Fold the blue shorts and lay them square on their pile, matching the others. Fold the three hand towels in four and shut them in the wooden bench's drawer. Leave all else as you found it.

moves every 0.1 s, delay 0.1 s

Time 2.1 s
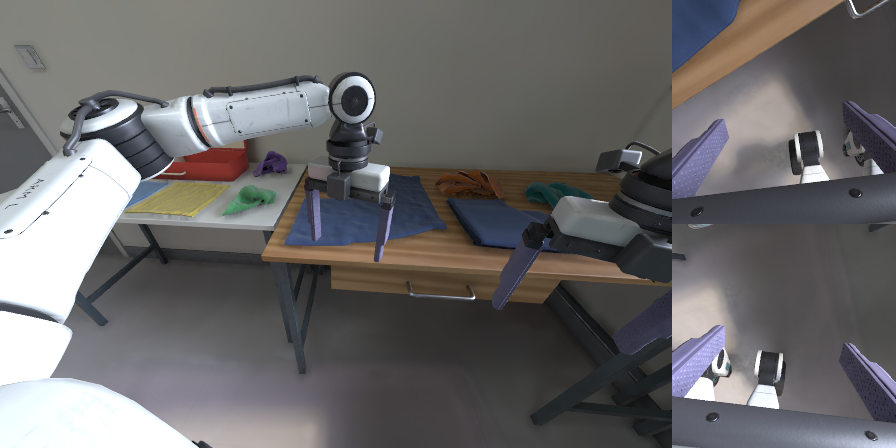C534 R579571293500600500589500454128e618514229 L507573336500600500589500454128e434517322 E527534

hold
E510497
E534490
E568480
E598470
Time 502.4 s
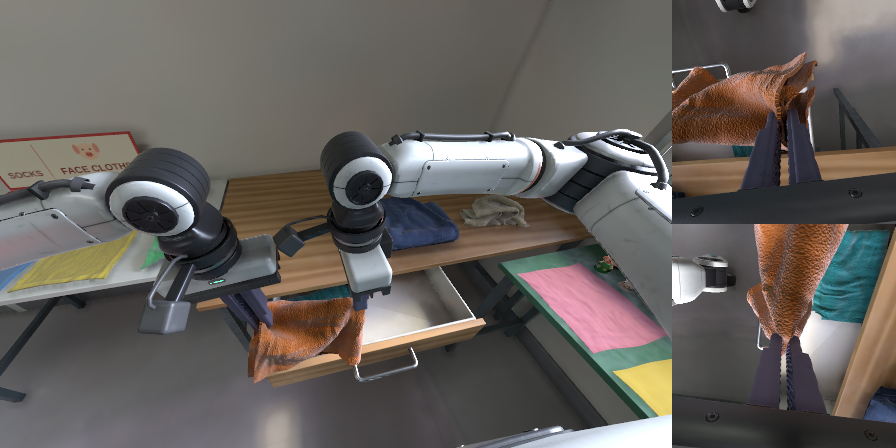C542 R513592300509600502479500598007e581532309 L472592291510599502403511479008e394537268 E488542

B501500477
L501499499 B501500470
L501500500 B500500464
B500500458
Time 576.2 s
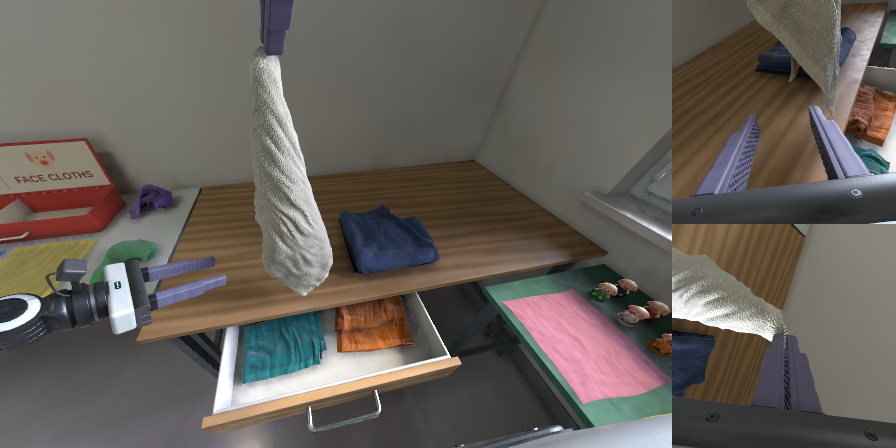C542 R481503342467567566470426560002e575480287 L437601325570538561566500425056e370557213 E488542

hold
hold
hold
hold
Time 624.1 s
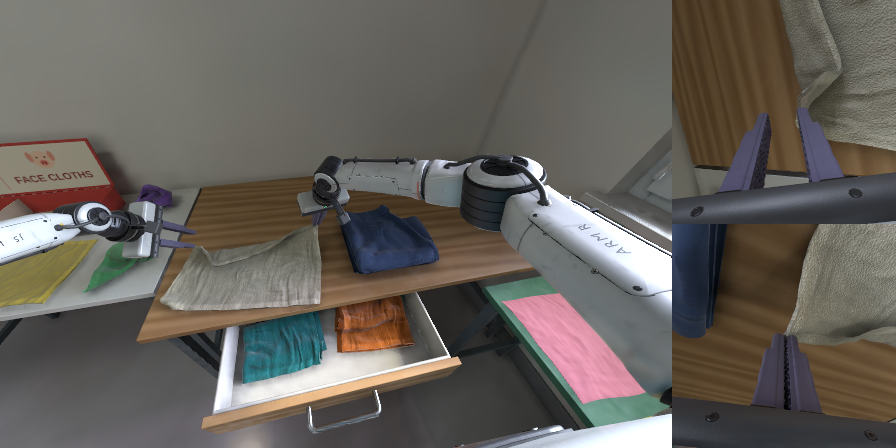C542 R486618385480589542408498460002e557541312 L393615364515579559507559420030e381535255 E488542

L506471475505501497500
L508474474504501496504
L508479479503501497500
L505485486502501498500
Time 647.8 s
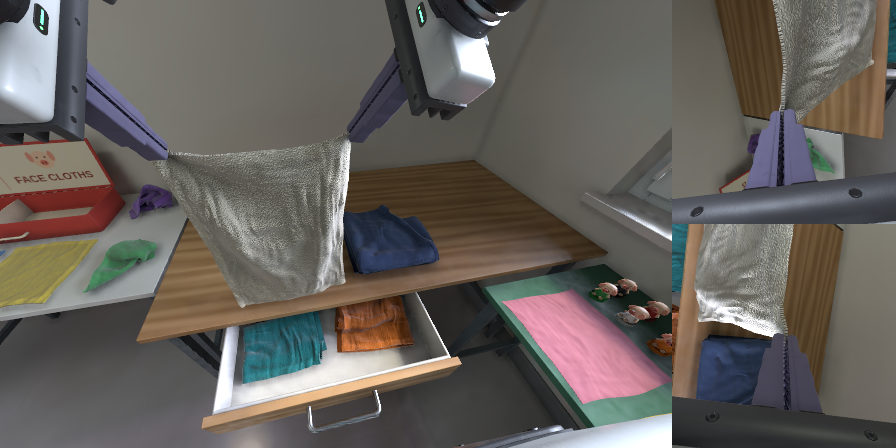C542 R509528332463576553485438577002e605501289 L444529319485579559516561423003e388503253 E488542

R499506503 L499506503
R498512506 L498513506e498503499
R498518511 L498519510500500501500
R497521514500500499500 L497521514
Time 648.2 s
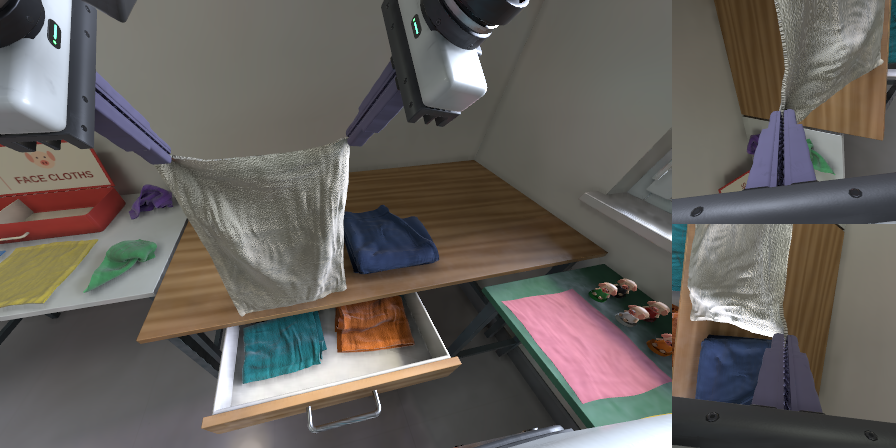C542 R509532334463576553485439577002e605503290 L443533321485579560516561423003e388504253 E488542

R497522517 L497522517
R496521519 L496521519
R496519520e497506505 L496519520
R496519521 L496519521
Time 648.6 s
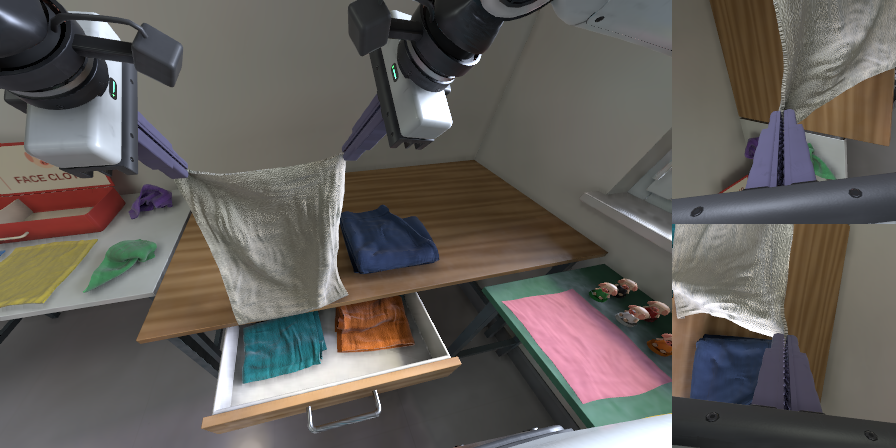C542 R507542342464577553484439578002e604507293 L441543329484579559515561422003e387509256 E488542

R496519521 L496519521
R496519520 L496519520
R496519520 L496520520
R496520519 L496520520
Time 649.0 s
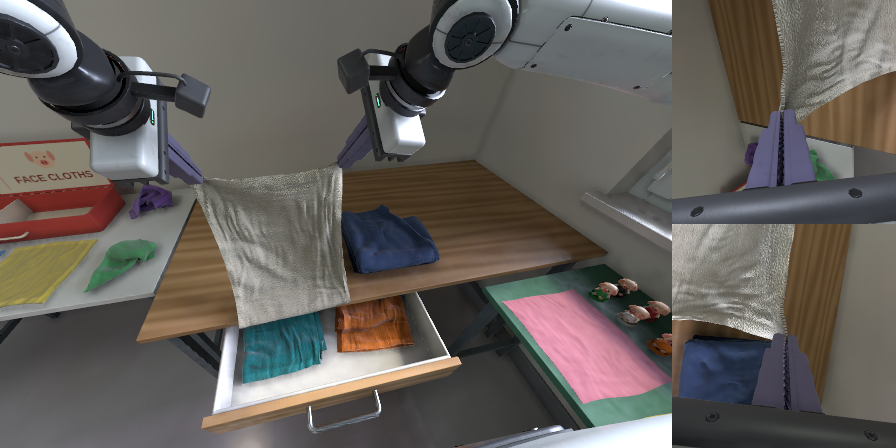C542 R505550350464577553484439577002e602511296 L440550337484579559515561422003e388514259 E488542

R496520519 L496520519
R496520519 L496520519
R496520520 L496520519
R496520520 L496520519
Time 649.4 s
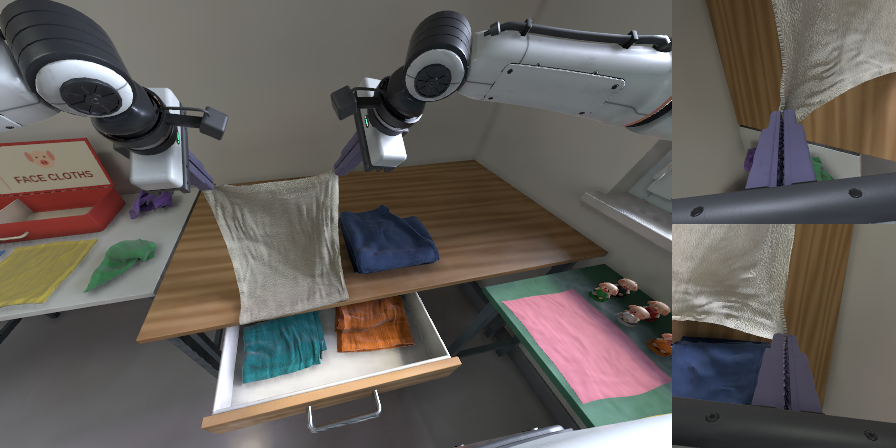C542 R504559359464577553484439578002e599515300 L438559346484579559515561422003e389519262 E488542

R496520519 L496520519e503506505
R497520519 L496520520
R497520519e492508506 L496520519
R496520520e491507506 L496520519
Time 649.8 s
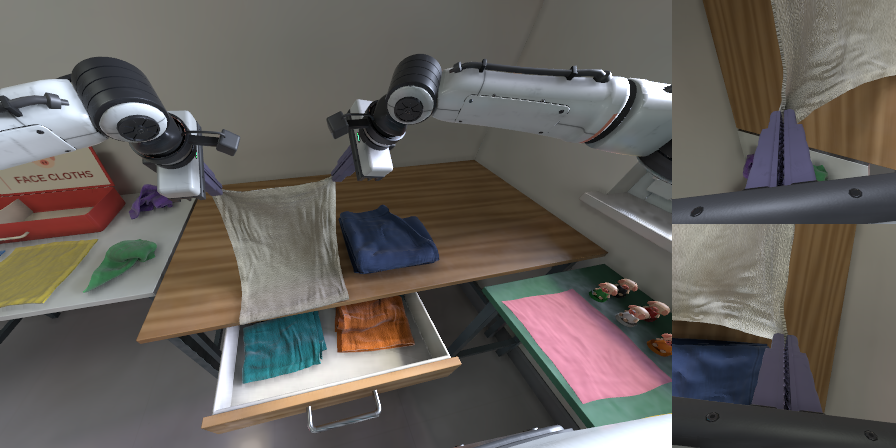C541 R502568368464577553484439577002e595519303 L436569355484579559515561422003e391523265 E488542

R496520520e491508506 L496520520
R496520519 L496519520
R496519519 L496520519
R496520520 L496520519
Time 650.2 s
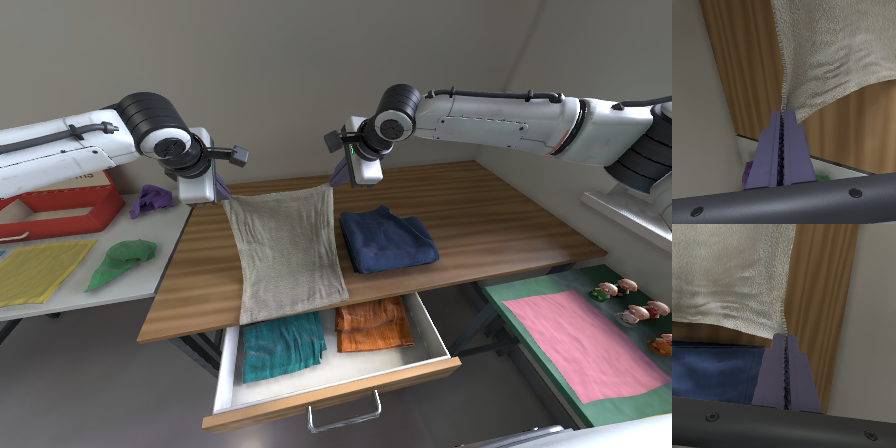C542 R500577376463577553484439577002e591523306 L435577363484579559515561422003e394527269 E488542

R496520520 L496520520
R497519519 L497519519
R498515515 L497515515
R498510510 L498510510
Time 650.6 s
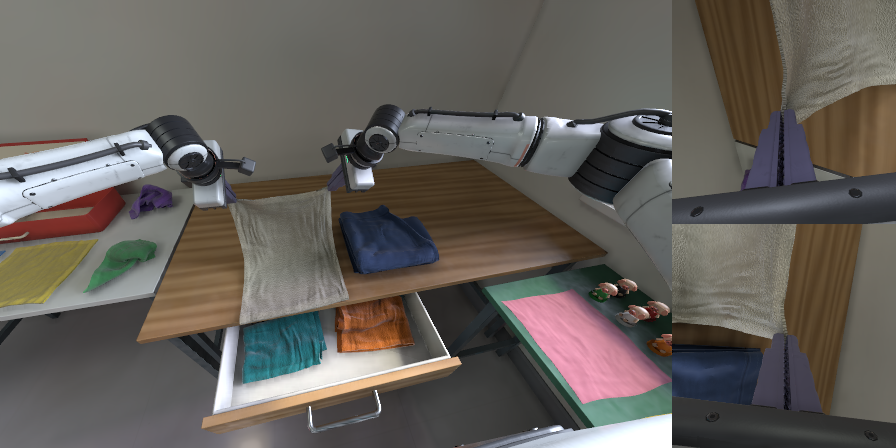C542 R499585385464577553484439578002e586528308 L433586371484579559515561422003e398532272 E488542

R499505505 L499504505
hold
hold
hold
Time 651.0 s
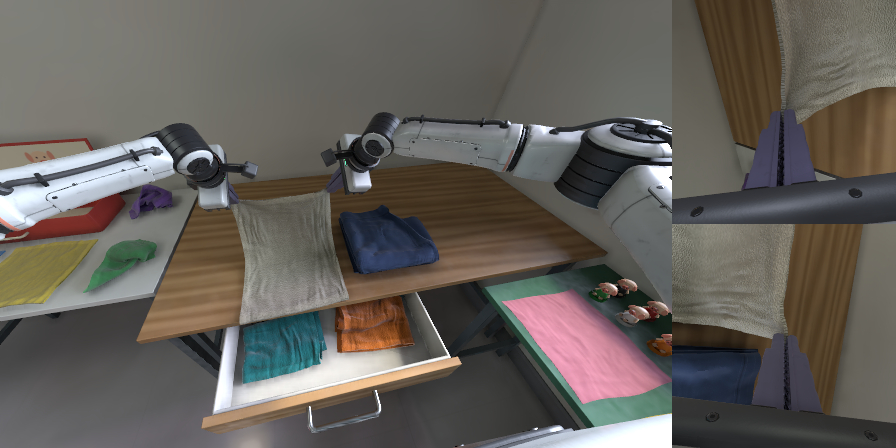C542 R498587387463576553484439577002e585529308 L433588374484579560515562423003e399532273 E488542

hold
hold
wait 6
R500499499 L500499499
R501493495 L501494495
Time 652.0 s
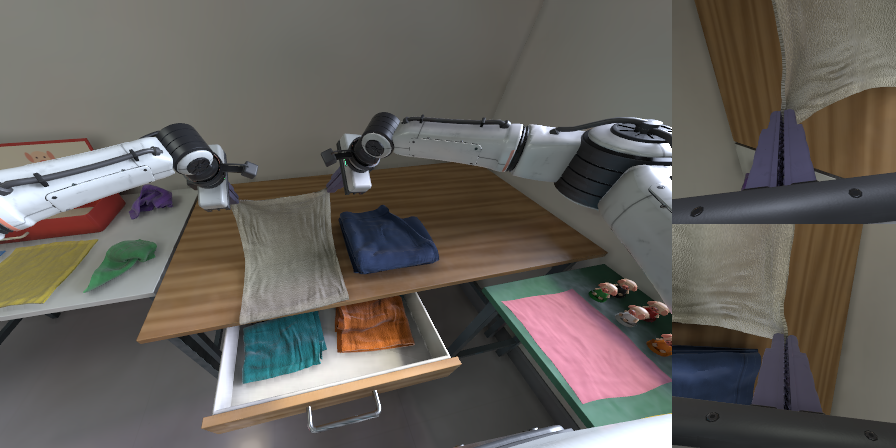C542 R498587386463576553484439577002e585529308 L433588373484579559515561423003e399532273 E488542

R502486490 L502487490
R503479484 L503479484
R504474480500500501500e513483493 L504474480
R505472478e514483492 L505472478
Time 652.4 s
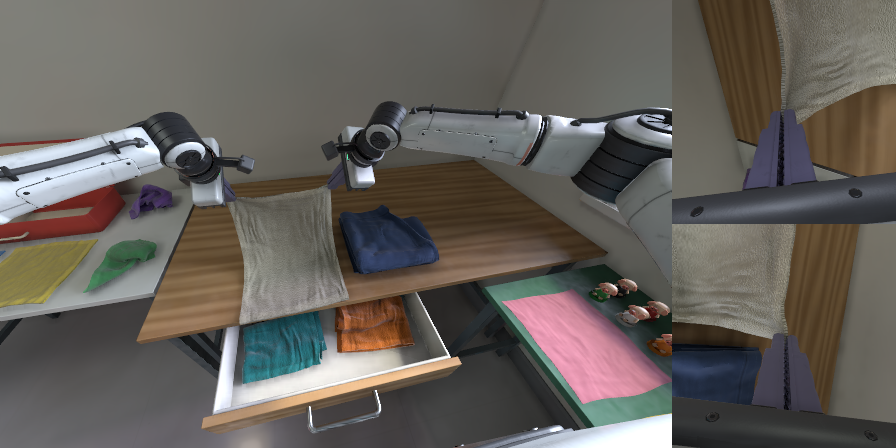C542 R499579380463576554485438577002e589524306 L434579367484579560515562423003e395529270 E488542

R505472478 L505472478
R504472478 L504473479
R504473478 L504473479e494483491
R505473478 L504473478
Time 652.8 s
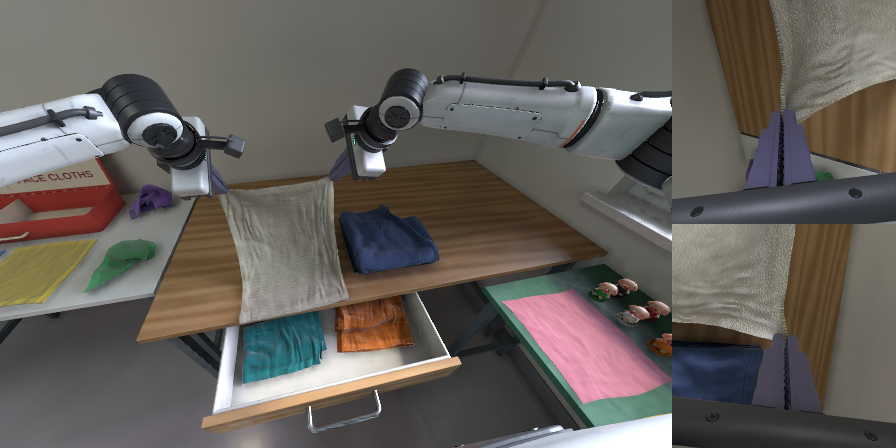C542 R502566370463576554485438577002e595518303 L436567357484579560515562423003e392522266 E488542

R505473477 L505473477
R504473478 L505474477
R504474477 L505473477
R504474477e509485490 L505474477
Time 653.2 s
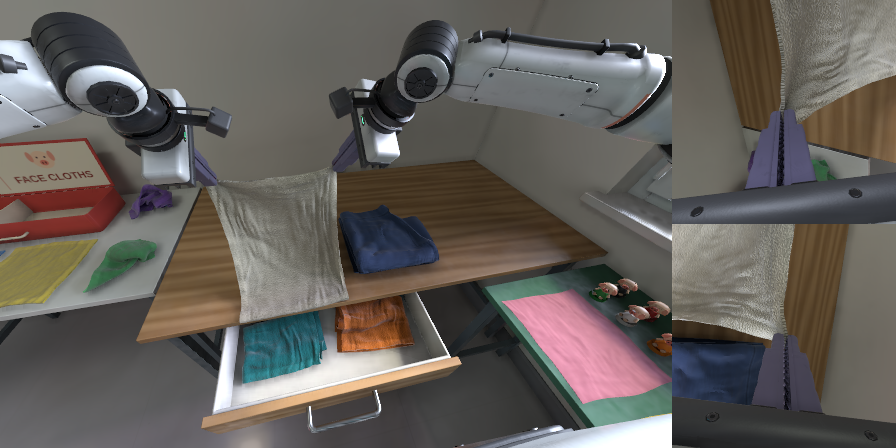C542 R504555360463576554485438577002e599514299 L438556347484579560515562423003e390516262 E488542

R505474477 L505474477
R505474477 L504474477
R505474477 L504474477
R504473478499500500500 L505473478499500500500
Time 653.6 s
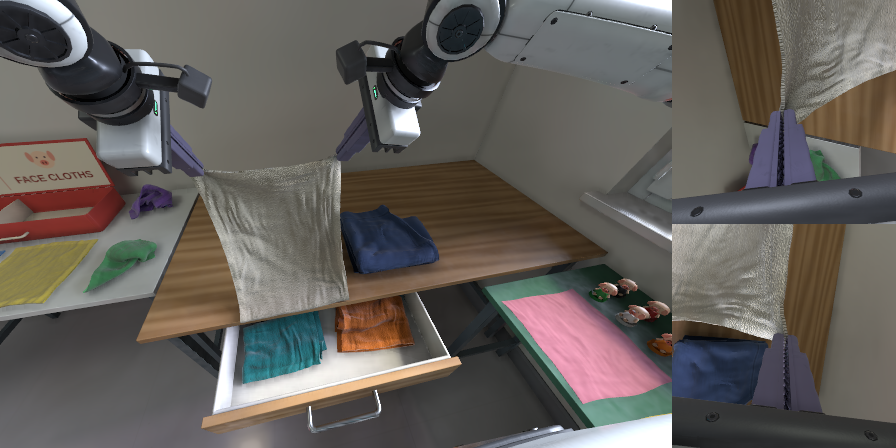C542 R506543350463576554485438577002e602508295 L440544337484579560515562423003e389511259 E488542

R504472479 L504472479e501483492
R504472479498500500500 L504472479498500500500
R504472478 L504473478
R504476476498501500500 L506476476498500500500
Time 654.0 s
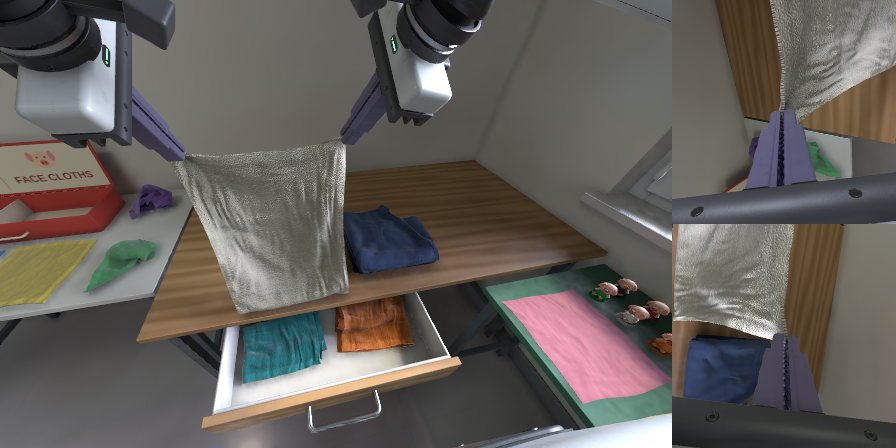C542 R508531341463577552485440578002e603503292 L442532328485580558516560422003e390504255 E488542

R505481472e503487490 L506481473
R506490469498500499500e506490489 L506490469498501500500e498484484
R507499466497500499500 L506499466498500499500e496485481
R507506467497500500500 L507506466497500499500e495493487
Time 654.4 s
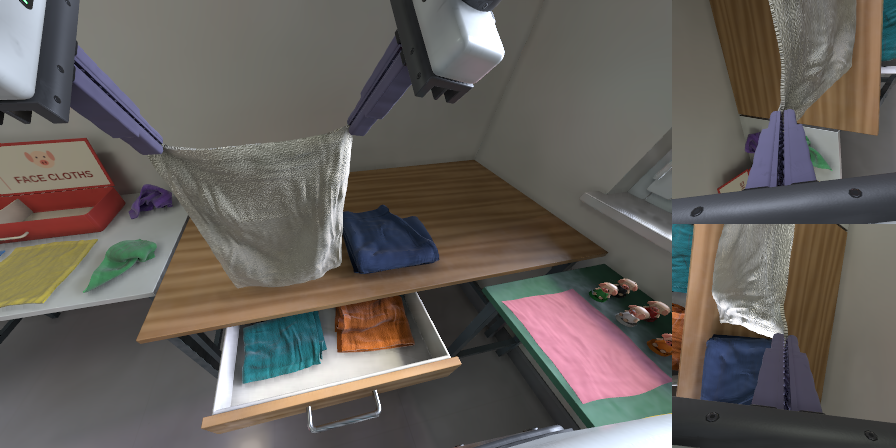C541 R510526325464579550485442580002e605499288 L445527312485581556516558420003e389498250 E488542

R506513471497500500500 L506513470e495495489
R504523482 L504523482498500500500e495497489
R501531492 L501531493e494504495
R499534502500500500500 L500533502e494511502
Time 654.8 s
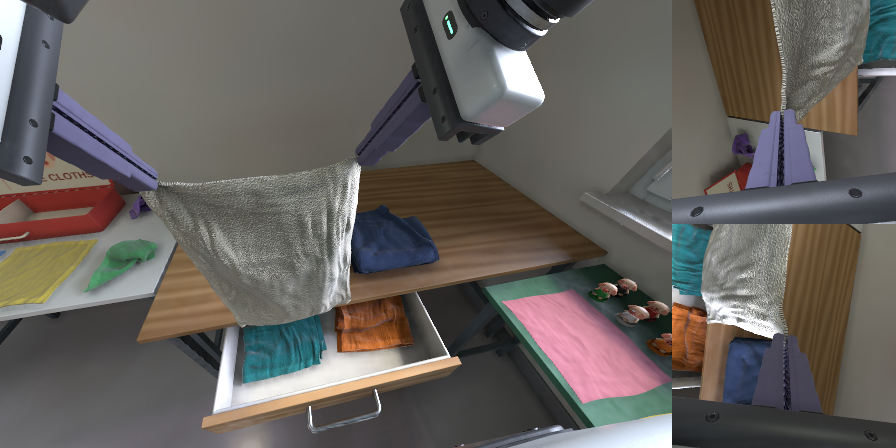C541 R512535319464580548485444581002e609501286 L446536306485582555516557419003e386498246 E488542

R498531510 L498531509e495513505
R496522520501500500500 L496523520501500500500
R494514529502500500500 L494514529502500500500
R493512533502500501500 L494511533502501501500
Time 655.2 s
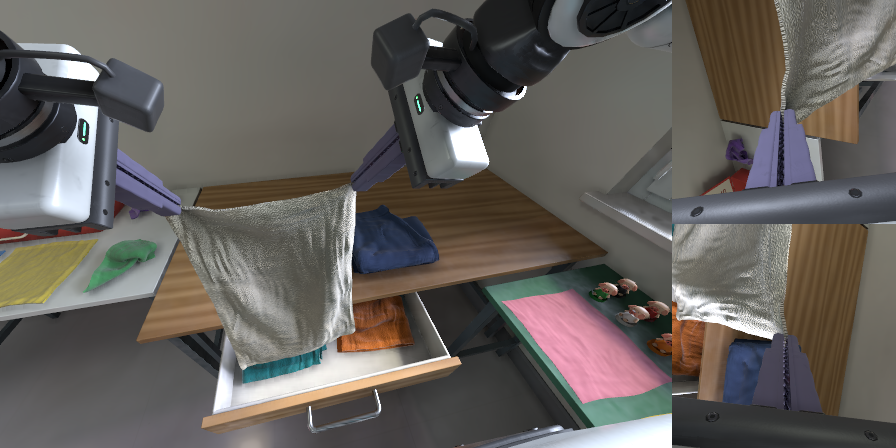C541 R510545327464579550484442580002e608506290 L444546313485582555516557420003e385503249 E488542

R494513533502500501500 L493512533503501501500
R494514532503500501500 L494514532
R494515531 L494516531503500500500
R494517530502500500500e493507508 L494517531
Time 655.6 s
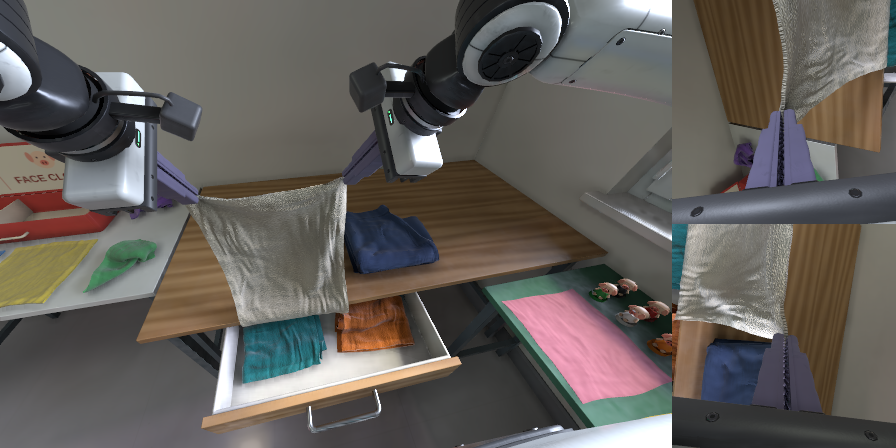C542 R507552341463577552484440579002e606511294 L442553328485580558516560421003e386508254 E488542

R494517530502500501500e493506507 L494518530502500501500
R494517530503501501500 L494518530503500501500
R495518530 L494518530
R494519529502500501500 L494518529503501500500
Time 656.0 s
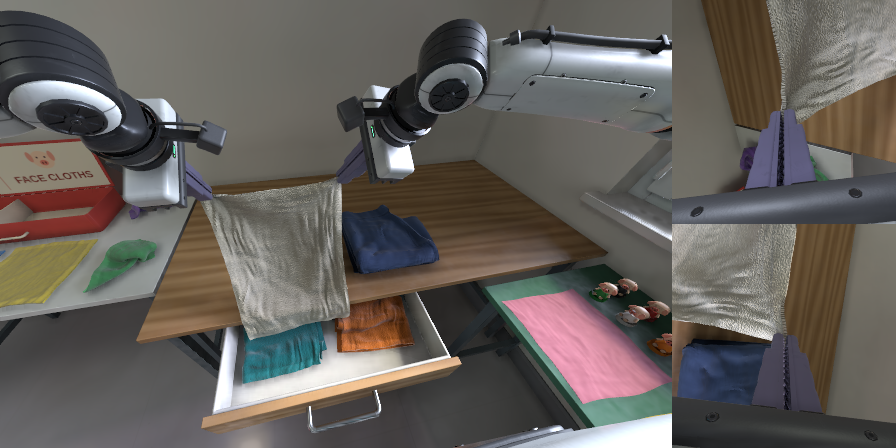C542 R505560354463576554485438577002e602514298 L439561341484578560515562423003e388513258 E488542

R494519529503500501500 L494519529
R494519529 L494519529503500501500
R495519529502500501500 L494519529
R495520529503500501500 L495520528502500501500
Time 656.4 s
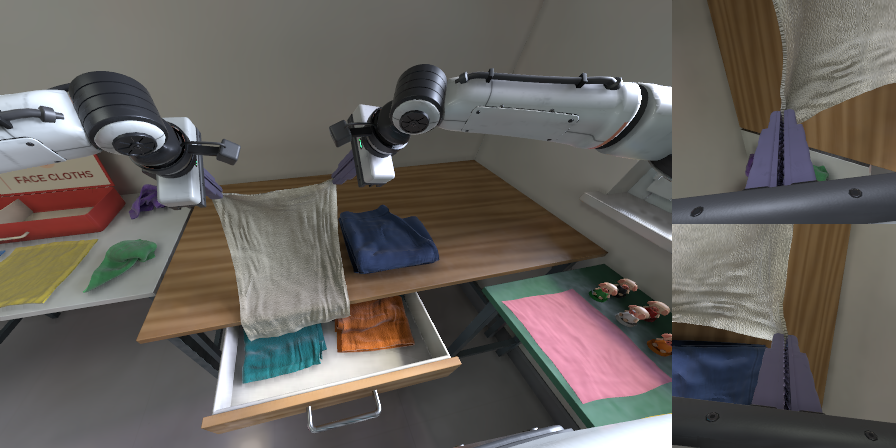C542 R502568367462574556485436575002e598519301 L436569354484576562515564425003e390519263 E488542

R494520529e488509508 L495520528503500500500
R494519529502501501500e486508508 L494519529503500500500
R494517529503501501500 L493518530
R494517530 L494517530502501501500
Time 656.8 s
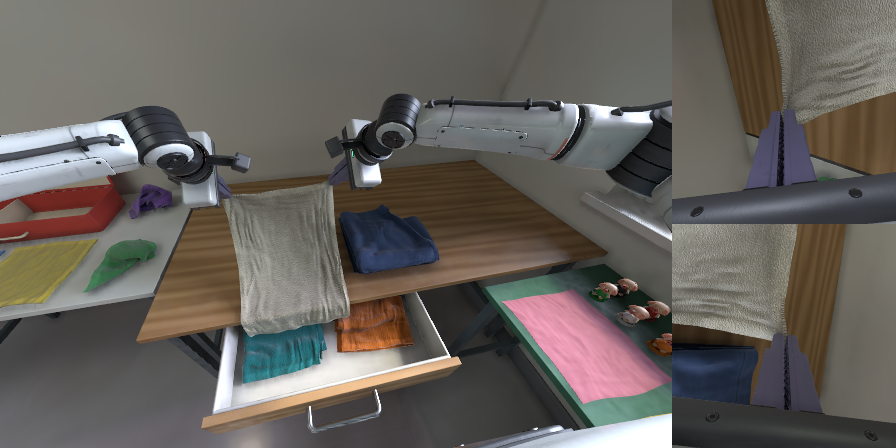C542 R500577379462572558486433573002e592524305 L434578367483575564515566427003e394524268 E488542

R494516531502500500500 L494516530503501501500
R494515531502500500500 L494515531503500500500e513508511
R494515530502500501500 L494514530
R496512524502500501500 L496511524502500501500
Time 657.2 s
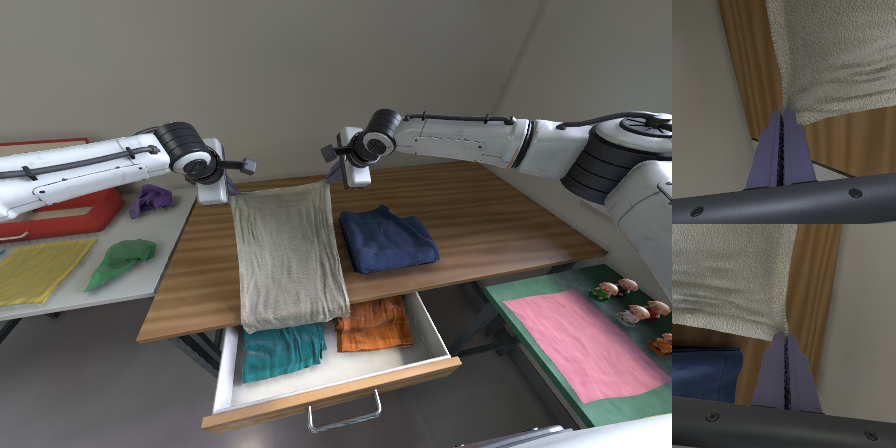C542 R497584393461571559486432572002e583529309 L431585380483573566514568428003e400528273 E488542

R497507516 L497508516
R498502508 L498503508
hold
R500500500
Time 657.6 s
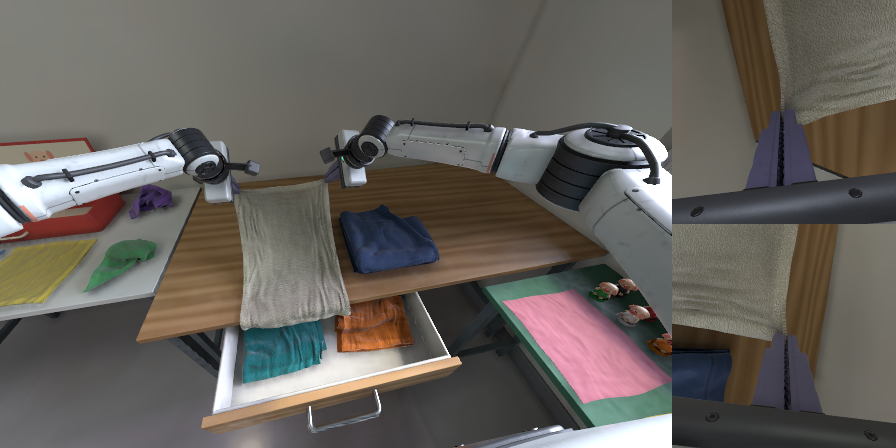C542 R496586398461570560486431571002e580531310 L430587384483572567514569429003e403530275 E488542

hold
R500500500501500500500
R500500500
hold
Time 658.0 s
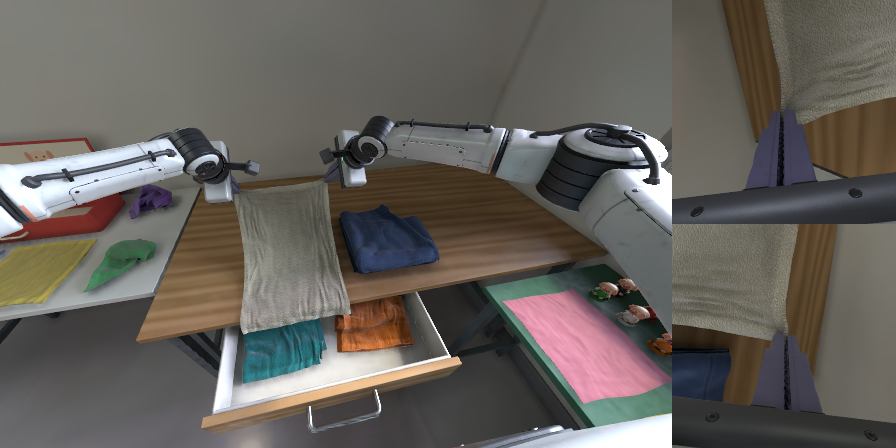C542 R496586397461569561486430570002e581531310 L430587384483572567514569429003e403530275 E488542

L500500500
hold
hold
hold
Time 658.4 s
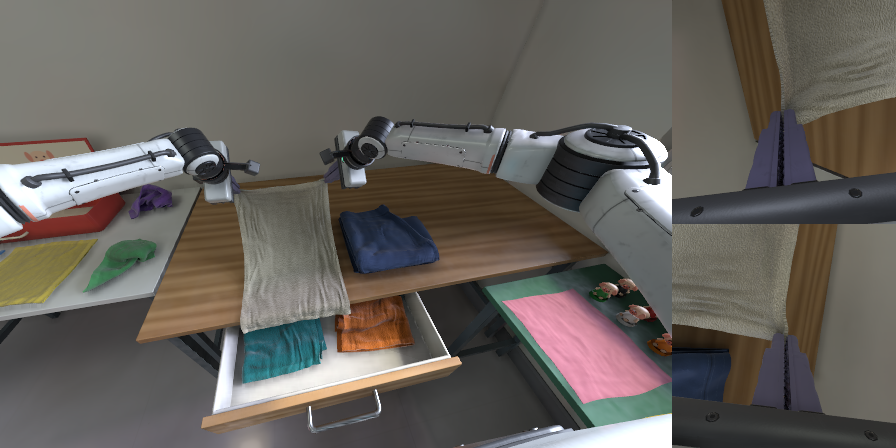C542 R496586397461569561486430570002e581531310 L430587384483572567514569429003e403530275 E488542

hold
hold
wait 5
R500497503 L499497503501500500500
R499494506501501501500 L499494507
